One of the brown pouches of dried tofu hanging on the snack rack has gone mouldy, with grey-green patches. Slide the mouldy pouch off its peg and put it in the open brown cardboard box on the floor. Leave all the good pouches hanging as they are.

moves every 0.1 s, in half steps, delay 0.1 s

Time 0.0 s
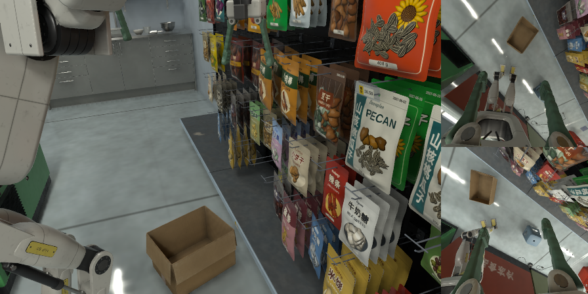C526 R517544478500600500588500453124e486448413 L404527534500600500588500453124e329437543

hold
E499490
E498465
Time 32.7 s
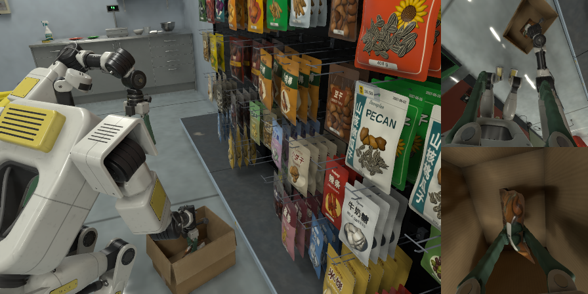C526 R447801563500600506560505420010e438690482 L408630542494599489588500453124e346548579

R498530495
hold
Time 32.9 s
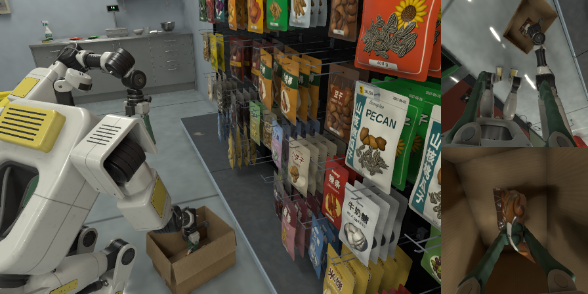C526 R447805563499600505560505420010e438687488 L408630542494599489588500453124e346548579

R500502500
hold
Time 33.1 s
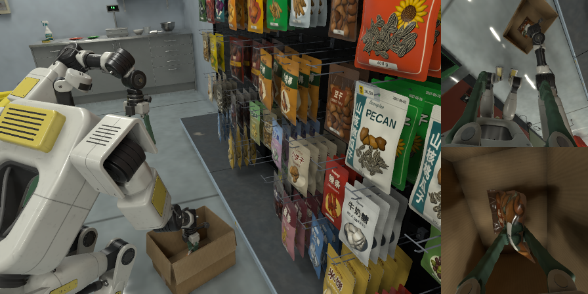C526 R447806563499600505560505420010e438687489 L408630542494599489589500453124e346548579

hold
hold
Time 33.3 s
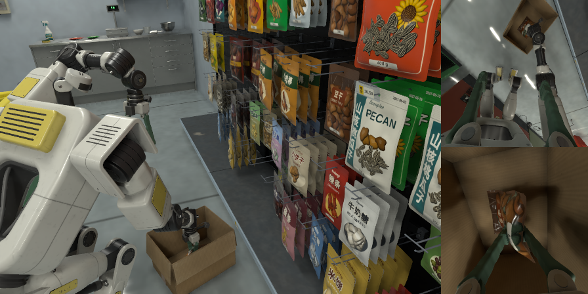C526 R447806563499600505560505420010e438687490 L408630542494599489589500453124e346548579

R500496500500500500540
R500492500500500500540
R500490500500500500540
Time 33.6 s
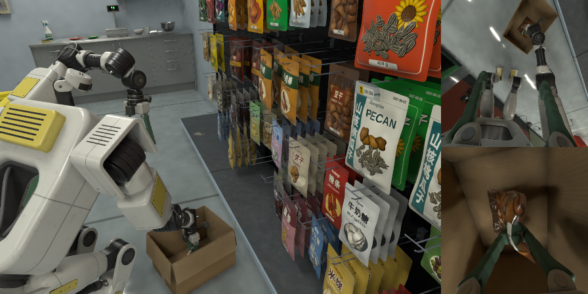C526 R447806563499600505560505420010e438687489 L408630542494599489589500453124e346548579

R501490498500500500540
R501488498500500500540
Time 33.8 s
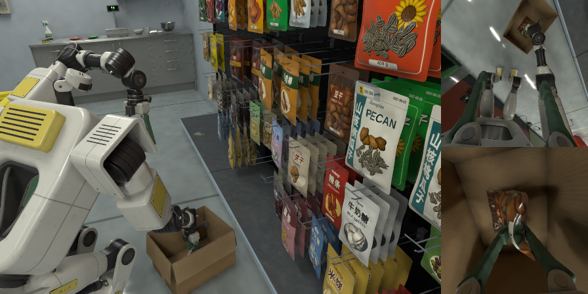C526 R447805563499600505560505421032e438688488 L408630542494599489589500453124e346548579

R501484498500500500540
R500466500500500500540
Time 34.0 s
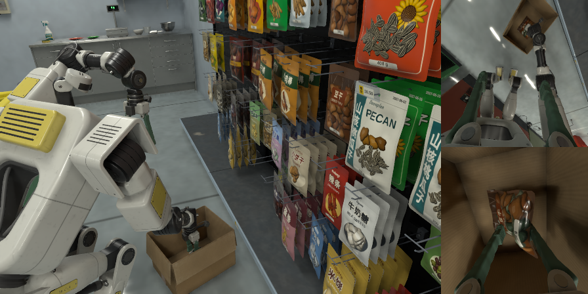C526 R447803563499600506561505421060e438689486 L408630542494599489589500453124e346548579

R502444501500500500532
R499422502
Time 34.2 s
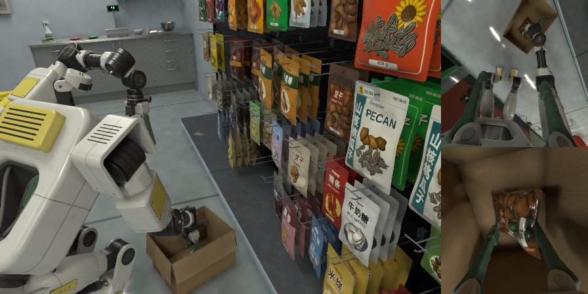C526 R447799563499600506560505420089e438690481 L408630542494599489588500453124e346548579

R499406502
R500398500
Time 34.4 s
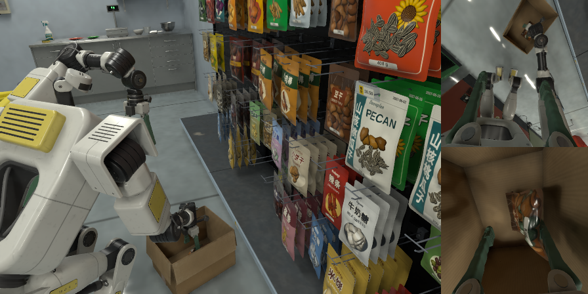C526 R447793563499600506561505421099e437691479 L408630542494599489589500453124e346548579

R500394500
R500392500
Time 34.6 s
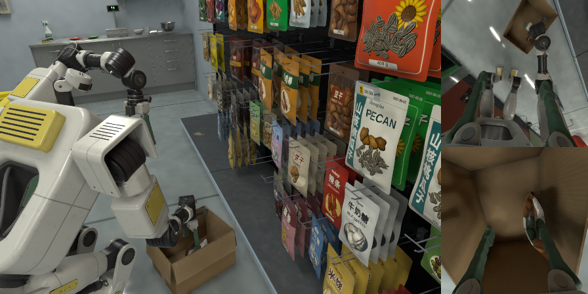C526 R447782563499600506560505421099e435693475 L408630542494599489589500453124e346548579

R500394500
R500402500
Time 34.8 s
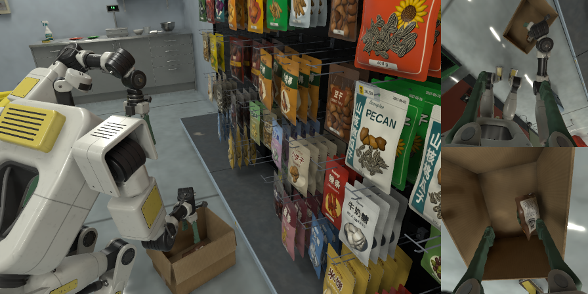C526 R447770563499600506561505421099e431694473 L408630542494599489589500453124e346548579

R497410501
R499424502
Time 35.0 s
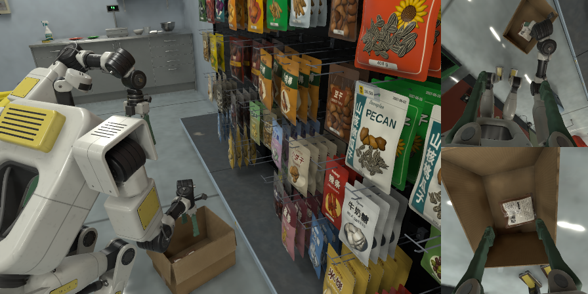C526 R447757562499600506560505421099e425694473 L408630542494599489589500453124e346548579

R499440502
R499466502
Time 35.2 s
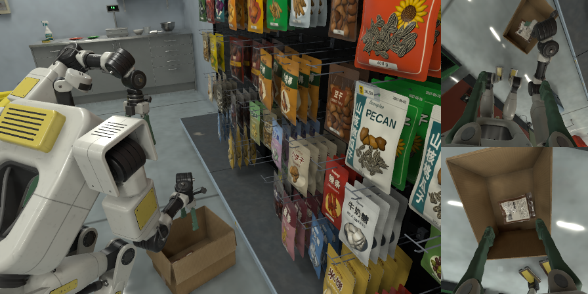C526 R447749562499600506560505421099e423693475 L408630542494599489589500453124e346548579

R499488502
hold
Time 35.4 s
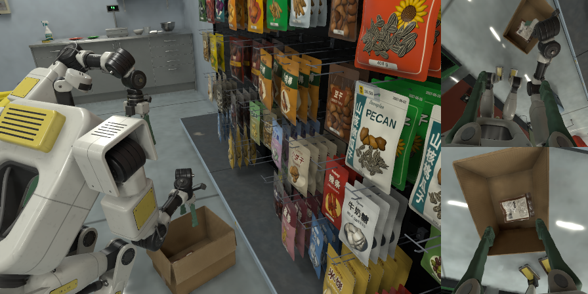C526 R447746563499600506560505421099e422693475 L408630542494599489588500453124e346548579

hold
hold
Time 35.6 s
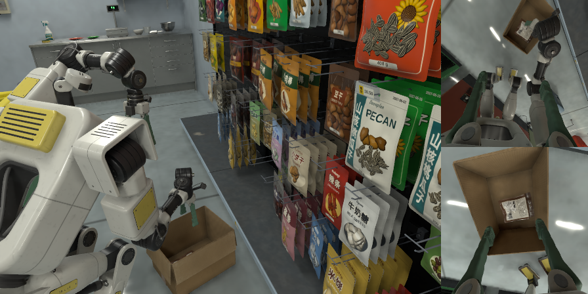C526 R447746563499600506560505421099e422693476 L408630542494599489589500453124e346548579

hold
hold
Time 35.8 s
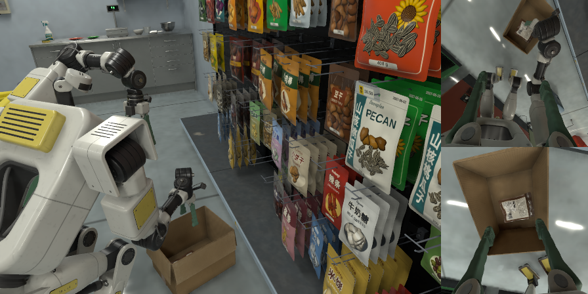C526 R447746563499600505560505421099e423693476 L408630542494599489589500453124e346548579

hold
hold
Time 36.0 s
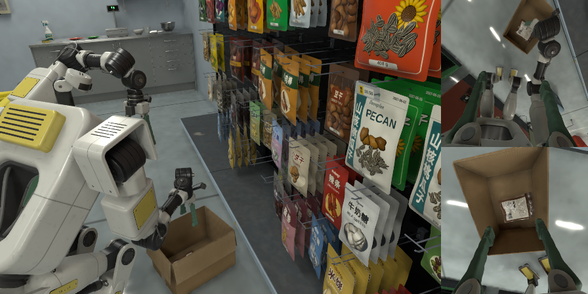C526 R447746563499600505560505421099e423693476 L408630542494599489589500453124e346548579

hold
hold
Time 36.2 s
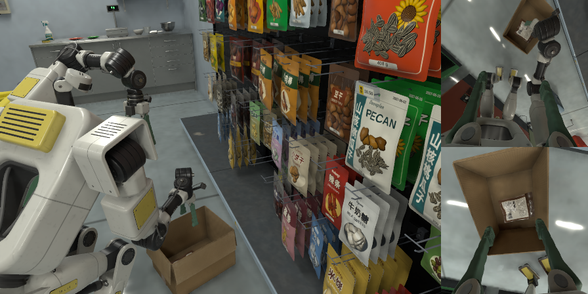C526 R447746563499600505560505421099e423693476 L408630542494599489589500453124e346548579

hold
hold
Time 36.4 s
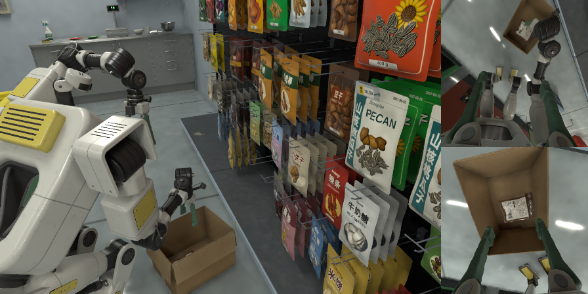C526 R447746563499600505560505421099e423693476 L408630542494599489589500453124e346548579

hold
hold
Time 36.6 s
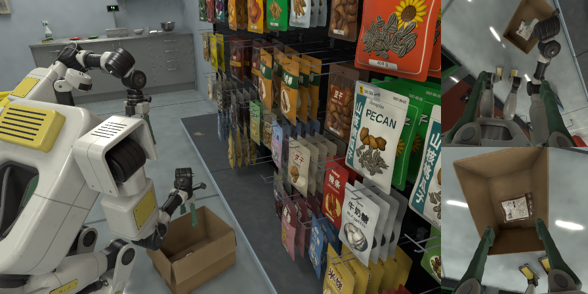C526 R447746563499600505560505421099e423693476 L408630542494599489589500453124e346548579

hold
hold
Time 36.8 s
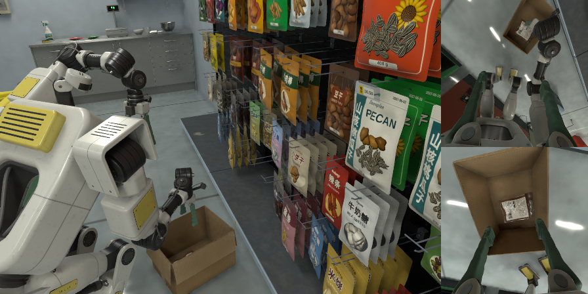C526 R447746563499600505560505421099e423693476 L408630542494599489589500453124e346548579

done
